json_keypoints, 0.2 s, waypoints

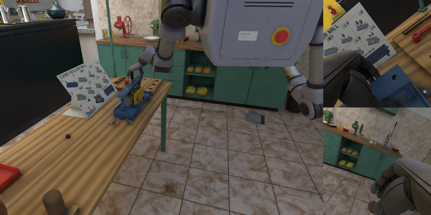R 458 -328 321, 38 15 -92, 87 -41 29, 14, tips 15 32 124, 22 61 125, 5 61 125, -11 40 66, -27 38 60. L 630 445 166, 2 -2 -100, -27 -96 1, 38, tips 15 -21 124, 23 -74 126, 5 -74 126, -13 -74 122, -33 -68 110. Base. Camera -647 264 645, 88 0 -48, 1 -100 1
{"right": {"points": [412.8, -345.3, 430.5, 443.3, -321.0, 315.7, 472.4, -334.7, 325.5], "thumb": [15.1, 32.3, 124.0], "index": [21.7, 61.3, 124.9], "middle": [5.0, 60.6, 125.4], "ring": [-11.3, 40.3, 65.9], "little": [-27.1, 37.8, 59.5]}, "left": {"points": [627.7, 447.0, 286.1, 622.6, 417.1, 166.4, 638.1, 473.1, 165.9], "thumb": [15.0, -20.9, 124.2], "index": [22.9, -73.8, 125.6], "middle": [5.0, -74.2, 125.9], "ring": [-13.2, -74.5, 122.0], "little": [-32.5, -68.2, 109.6]}, "base": [0.0, 0.0, 0.000]}

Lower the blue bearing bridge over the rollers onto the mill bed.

{"right": {"points": [412.6, -344.8, 431.1, 442.9, -321.1, 316.2, 472.0, -334.9, 326.0], "thumb": [15.1, 32.4, 124.0], "index": [22.1, 61.3, 124.9], "ring": [-11.4, 40.3, 66.0], "little": [-27.4, 37.7, 58.9]}, "left": {"points": [633.3, 442.7, 276.1, 624.6, 422.4, 156.2, 636.2, 463.9, 156.1], "thumb": [17.8, -53.5, 113.2], "index": [21.8, -55.1, 121.0], "middle": [5.0, -62.8, 122.1], "ring": [-13.1, -68.4, 121.1], "little": [-32.9, -68.0, 109.6]}, "base": [-0.2, 0.1, 0.000]}
